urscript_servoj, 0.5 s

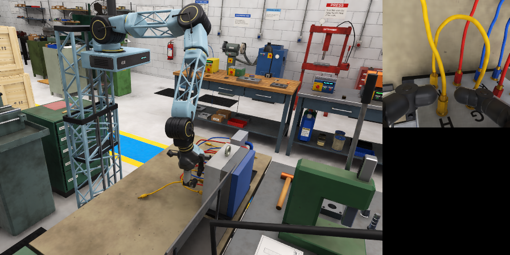R joints 6 79 -37 92 -88 -56 0, 673 -286 114, 21 30 -93, 10 94 32, 20, tips 0 -23 158, 30 124 158, 0 20 160, -30 123 159. Torso joints 879. Base. Camera 925 -1160 746, -29 87 -40, 94 34 5
servoj([0.1083, 1.3837, -0.6532, 1.6086, -1.5415, -0.9794, 0.0084])
rq_move(221)
set_thumb([0.000, -0.023, 0.158])
set_index([0.030, 0.124, 0.158])
set_middle([0.000, 0.020, 0.160])
set_ring([-0.030, 0.123, 0.159])
set_torso([0.879])
set_base([0.000, 0.000, 0.0000])

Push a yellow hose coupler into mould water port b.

servoj([0.0757, 1.2945, -0.6584, 1.7800, -1.5095, -0.9703, -0.0964])
rq_move(222)
set_thumb([0.000, -0.022, 0.158])
set_index([0.030, 0.125, 0.157])
set_ring([-0.030, 0.125, 0.156])
